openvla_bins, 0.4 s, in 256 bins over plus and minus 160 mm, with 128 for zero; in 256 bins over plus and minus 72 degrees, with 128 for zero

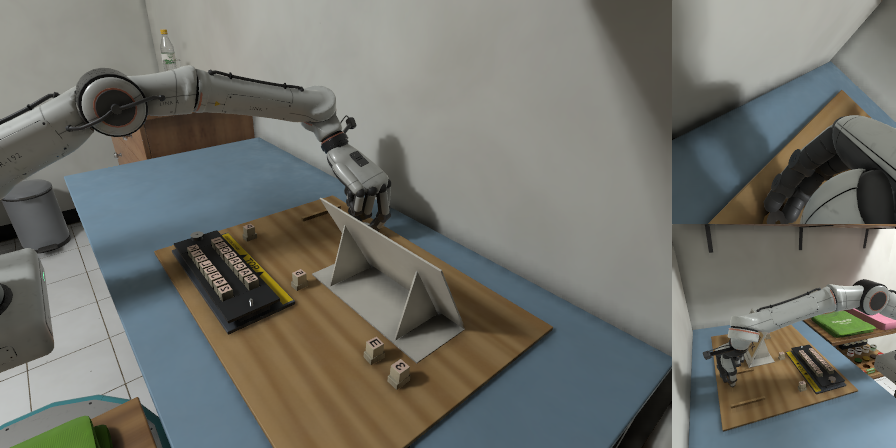R 73 -5 983, -1 87 50, 78 32 -54, 18, tips 21 44 177, 34 83 178, 9 85 178, -13 57 83, -30 58 75. Base. Camera 511, 0 -87 -49

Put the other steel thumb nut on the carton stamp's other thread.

126 110 117 128 128 128 7 127 125 129 128 130 129 128 129 129 128 129 126 128 128 127 128 128 128
